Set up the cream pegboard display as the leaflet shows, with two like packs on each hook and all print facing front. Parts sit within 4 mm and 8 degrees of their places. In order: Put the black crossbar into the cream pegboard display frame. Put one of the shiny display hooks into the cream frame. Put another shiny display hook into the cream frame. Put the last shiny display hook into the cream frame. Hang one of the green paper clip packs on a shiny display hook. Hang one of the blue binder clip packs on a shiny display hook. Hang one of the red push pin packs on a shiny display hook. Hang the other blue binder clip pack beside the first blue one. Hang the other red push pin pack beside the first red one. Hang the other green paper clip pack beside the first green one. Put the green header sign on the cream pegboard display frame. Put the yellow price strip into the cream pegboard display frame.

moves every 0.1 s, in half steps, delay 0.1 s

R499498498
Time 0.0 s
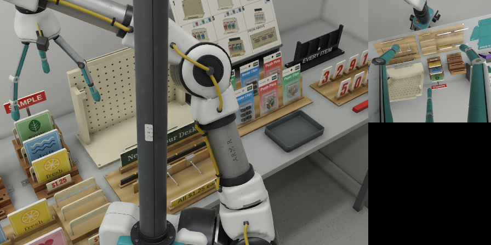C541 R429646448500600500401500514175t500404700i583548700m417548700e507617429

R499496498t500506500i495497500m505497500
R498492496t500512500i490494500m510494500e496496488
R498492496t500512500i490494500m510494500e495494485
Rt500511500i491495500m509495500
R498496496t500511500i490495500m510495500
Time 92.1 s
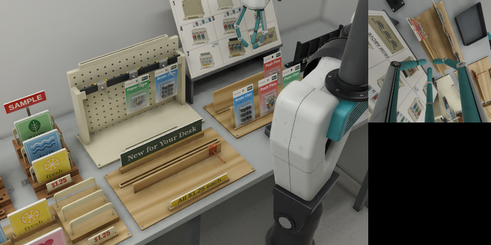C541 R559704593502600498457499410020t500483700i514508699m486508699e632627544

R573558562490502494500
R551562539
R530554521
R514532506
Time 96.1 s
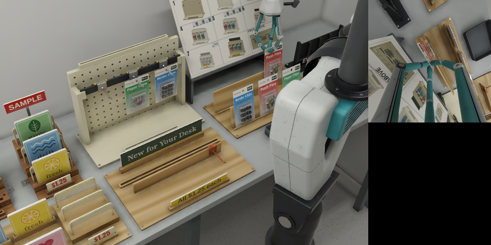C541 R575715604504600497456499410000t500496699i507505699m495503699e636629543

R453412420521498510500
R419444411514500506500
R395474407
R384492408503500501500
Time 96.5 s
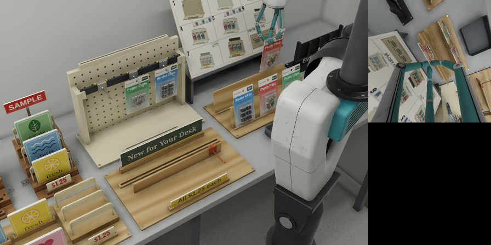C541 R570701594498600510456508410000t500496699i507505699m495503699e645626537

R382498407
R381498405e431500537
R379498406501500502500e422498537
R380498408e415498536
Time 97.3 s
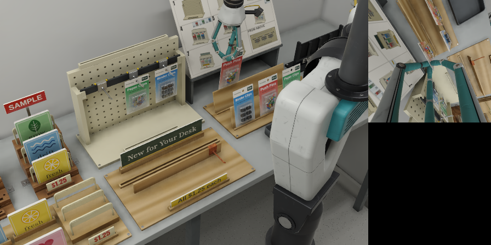C541 R531700565498599512456510411000t500496699i507505699m495503699e621626548

R378502409501500502500
R377502412e375500514
R378502413e369500506
R376502414
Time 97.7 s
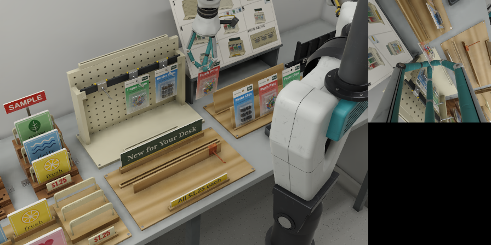C541 R512701551497599512456510411000t500496699i507505699m495503699e602627552

R376502414
R375502415
R375504415
R376504414
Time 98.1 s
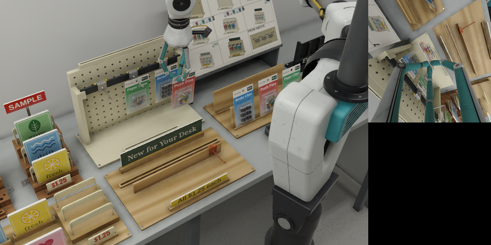C541 R494702540497599512456510411000t500496699i507505699m495503699e579627551

R377504416
R377504416
R375506420
R375506424
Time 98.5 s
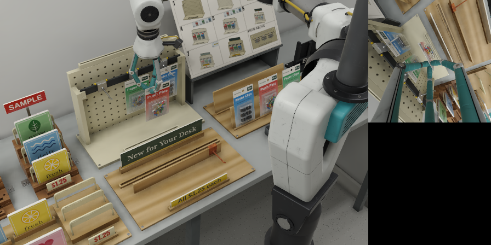C541 R471703525497599512456510411000t500496699i507505699m495503699e557629545

R379508438
R389510453
R409510470
R432508480
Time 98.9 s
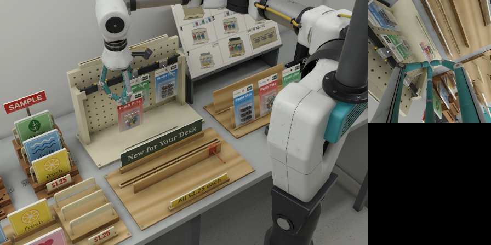C541 R451704515498599512456510411000t500496699i507505699m495503699e537630534

R459504489
hold
hold
hold
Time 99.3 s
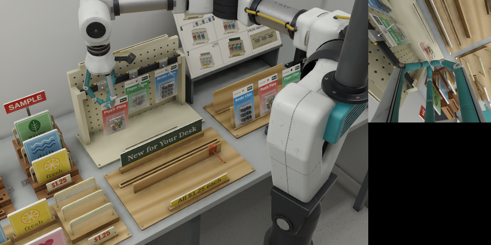C541 R442706512497599512456510411000t500496699i507505699m495503699e530631529

hold
R501498497502500499500
hold
R496496506499498498500
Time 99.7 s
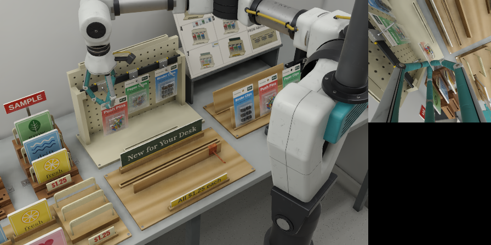C541 R442706513497599512456510411000t500496699i507505699m495503699e530631529

R491496518496496497500
R487496522496496496500
R487498522
R485500519
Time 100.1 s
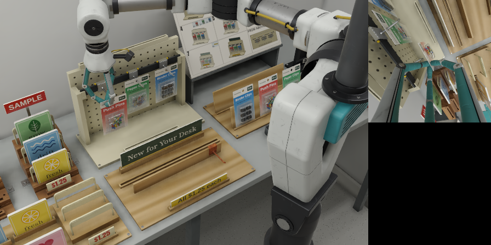C541 R441706515498599511458509410000t500496699i507505699m495503699e529631528

R485502519503498501500
R485502519506500504500
R486500521510500506500
R487498518513500509500
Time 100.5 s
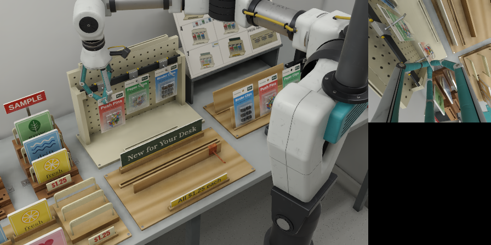C541 R439706519499599511459510409000t500496699i507505699m495503699e528631526

R487496518513500509500
R488496517514500511500
R487496518513500509500
R488498515511500508500
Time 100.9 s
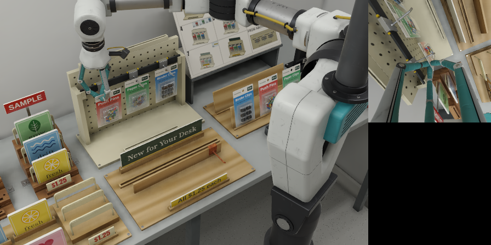C541 R436706522495598517458513410000t500496699i507505699m495503699e528630527

R488502513
R492502506505500502500
R496502504503500501500
hold
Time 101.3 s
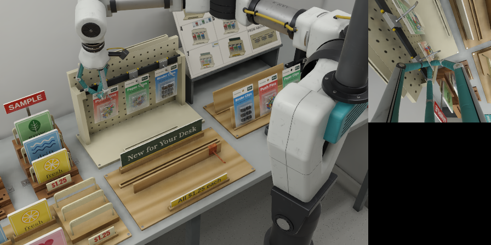C541 R434706526491597523457517411000t500496699i507505699m495503699e528629527

hold
hold
hold
Rt500504498i495497498m505497498
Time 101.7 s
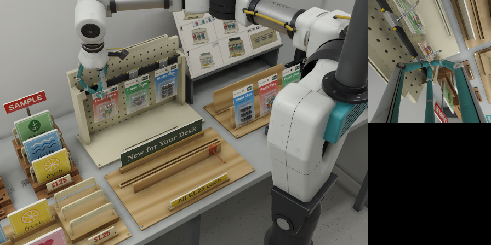C541 R434707526491597523457517411000t500496699i507505699m495503699e528629527

Rt500501500i500500501m500500501
Rt500499500i501500500m499501500
Rt500498500i501501500m499501500
Rt500498500i502501499m498501499
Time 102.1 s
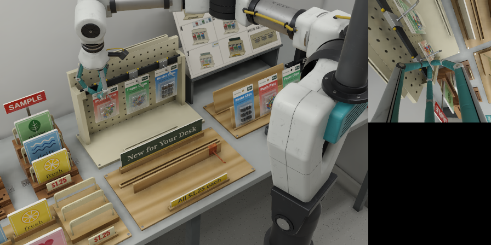C541 R434707526491597523457517411002t500495699i508506700m494504700e528629527

Rt500497500m498501500
Rt500494500i504502500m496503500
Ri503501500
Rt500496500i501500500
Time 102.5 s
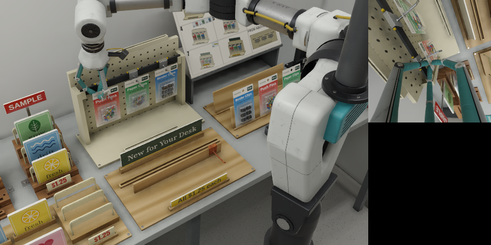C541 R434707526491597523457517411007t500492699i510507699m492505699e528629527

Rm499500500
Rm499500500
hold
hold
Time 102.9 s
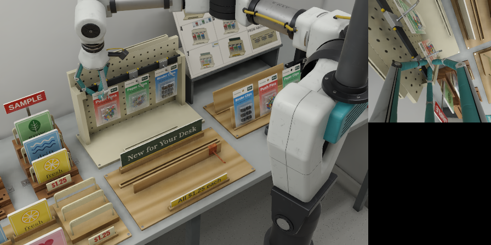C541 R434707526491597523457517411014t500487699i512507699m489507699e528629527

R500482496
R502466495
R509454496
R522454495t500497500i502501500m497501500
R552462496
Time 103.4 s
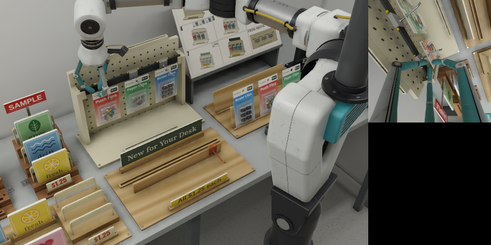C541 R434704526490597523457517411014t500487699i512507699m489507699e528627527

R581470497
R614476499
R632478501499500498500
R643480504e615486568
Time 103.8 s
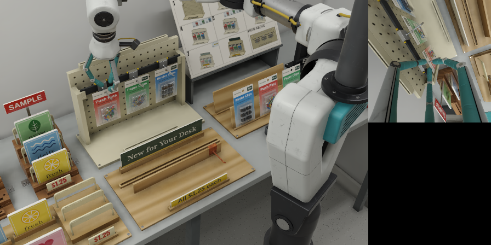C541 R444698526490597524457517411020t500484699i514508699m486508699e537625535

R646484510496500496500e618488562
R645490517493500495500e624496556
R645498526490502494500e628504550
R642506534487502491500e633512543
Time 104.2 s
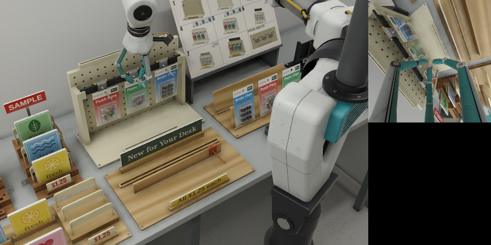C541 R468695528491597522458516411020t500484699i514508699m486508699e557623545

R640512542484502490500e636512535
R636516548482502491500
R635518551482502491500
R633520552481502489500
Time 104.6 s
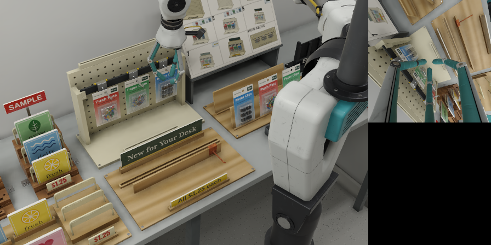C541 R491697534494599515457511410020t500484699i514508699m486508699e579624551

R633520552481502489500
R633522552481502489500
R633522552481502489500
R633524552481502489500
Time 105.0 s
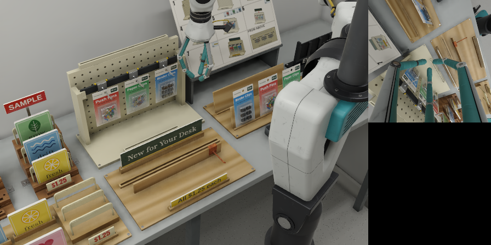C541 R510700541499600506457504410020t500484699i514508699m486508699e601627552

R629528552484502490500
R615544545485502492500
R592558537490502494500
R562562525
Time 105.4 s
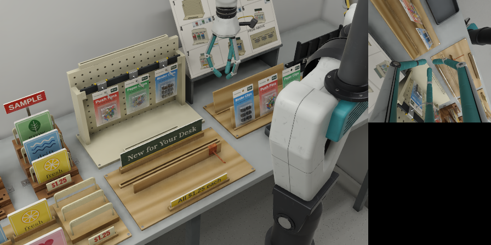C541 R534706550504600494456497410020t500484699i514508699m486508699e619629549

R537554515
R516536505499500498500e512502496
hold
hold
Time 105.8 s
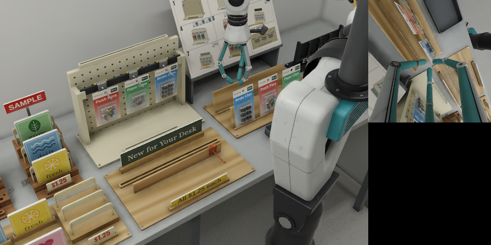C541 R542715554506599491455495411020t500484699i514508699m486508699e625631547

hold
hold
R500512496
R501526493501498502500
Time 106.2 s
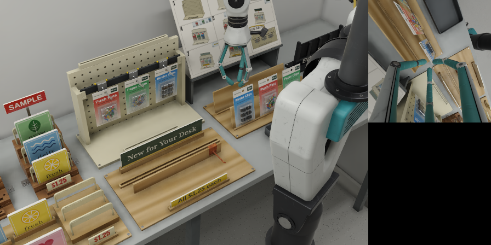C541 R543716554506599491455495411020t500484699i514508699m486508699e625630547

R501536493
R501536493
R502532495
R502530495
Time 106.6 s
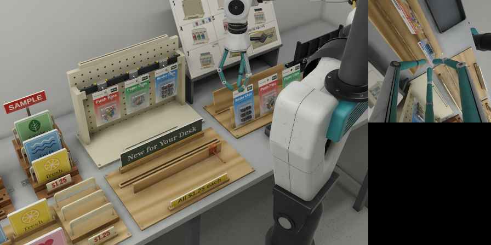C541 R543722553506599491456495410020t500484699i514508699m486508699e625631547

hold
hold
hold
hold
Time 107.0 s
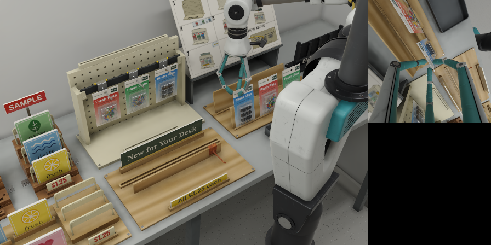C541 R543725553506599492456495410020t500484699i514508699m486508699e624633547

Rt500503500i498499500m502499500
Rt500505500i496498500m504498500
hold
R500498496t500505500i496497500m504498500
Rt500505500i496497500m504498500
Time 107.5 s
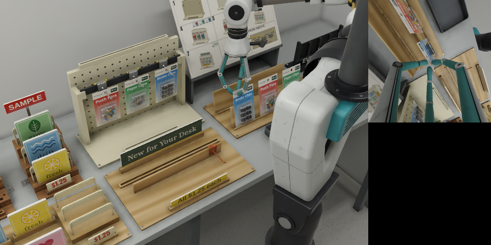C541 R543725553506599492456495410012t500488699i510507699m489506699e624633547

Rt500505500m504498500
R501498497t500505500i496498500m504498500
Rt500499500i501500500m504498500
Rt500499500m504498500
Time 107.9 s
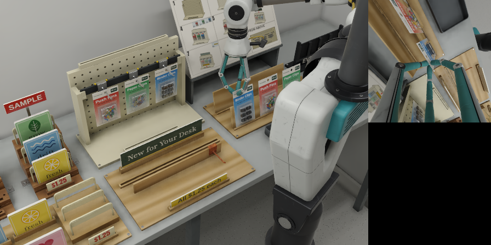C541 R543725553506599492456495410003t500493700i508505700m493504699e624633547

Rt500503499i497498499m502499499
Rt500508498i490495497m507496497
Rt500511496i487493495m510495495
hold
hold
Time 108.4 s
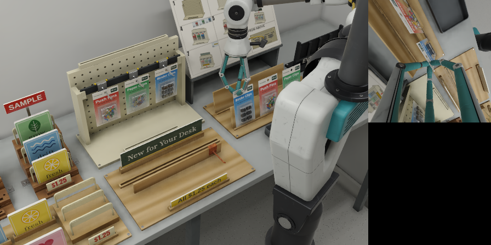C541 R543725553506599491456495410000t500495699i507504700m495503699e624633547

R497482499
R495466503
R496454504503500501500
R496450502505500502500
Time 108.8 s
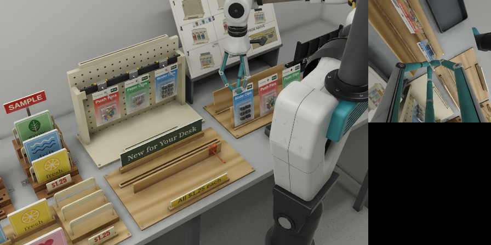C541 R543724553506599491456495410000t500495699i507505699m495503699e624632547

R498436501512500505500
R493418499520500508500
R473400496525500510500
R447394493528498511500
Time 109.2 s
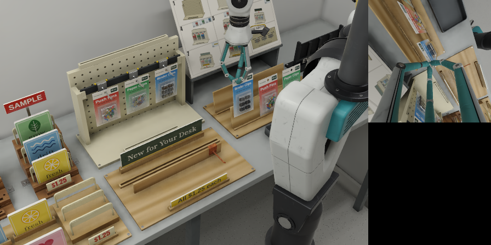C541 R542713555502600498456500410000t500495699i507505699m495503699e627630546

R411418487522498509500e441476521
R381452481516498505500e400486528
R363482473511500504500e374496530
R359502464m509494496e362504524
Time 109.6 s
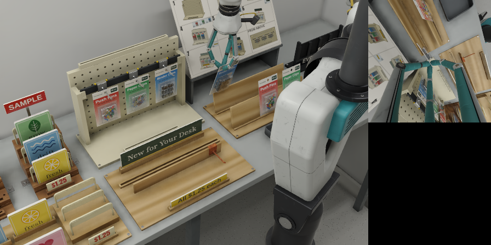C541 R527700554498599510457508410000t500496699i507505700m495503699e620626549

R361510451e365506516
R367514444
R375516447
R386518456
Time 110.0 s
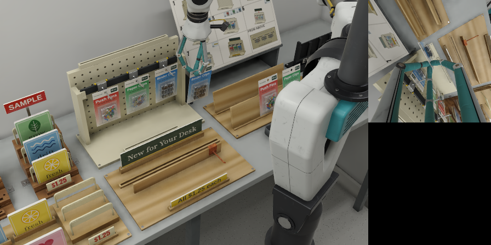C541 R507702548498599512456510411000t500496699i507505699m495503699e596627552

R409514470
R432510480
R459504489
hold
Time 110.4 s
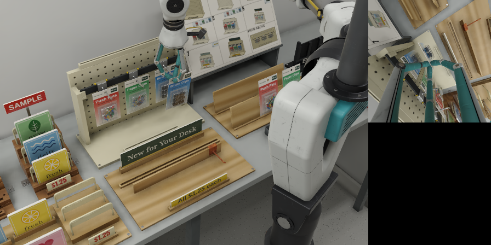C541 R490705543498599512456510411000t500496699i507505699m495503699e579628551

hold
hold
hold
R494498505500498500500
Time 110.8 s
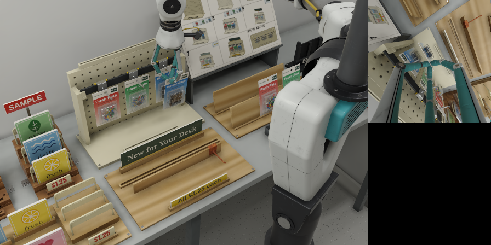C541 R488705543497599512456510411000t500496699i507505699m495503699e577629551

R489498514497496499500
R486498521496496497500
R486498521
R487500518
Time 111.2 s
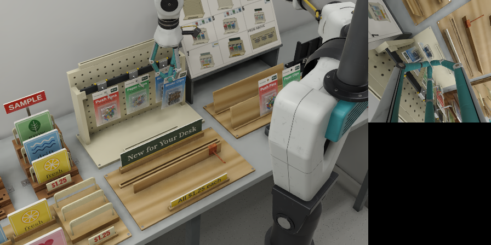C541 R487705545498599511458509410000t500496699i507505699m495503699e576629551

R487500518
R485502519
R484502521500500500500
R483504520
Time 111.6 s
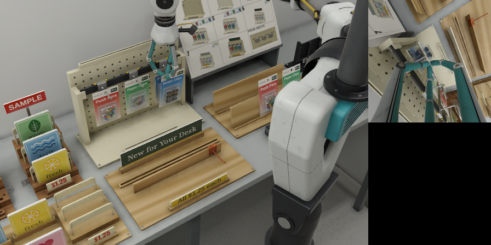C541 R484706549498599510458509410000t500496699i507505699m495503699e574629551

R486504516
hold
hold
hold
